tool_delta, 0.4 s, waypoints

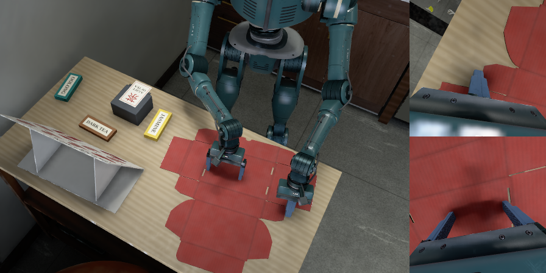R 85 1298 754, -6 98 -17, -95 0 31, 107. L 296 1297 596, -9 93 -35, -97 -1 23, 0. Base. Camera 1314, 1 82 57, 100 -1 0

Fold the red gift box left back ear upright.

R498501507499500500501 L509505480488500500500
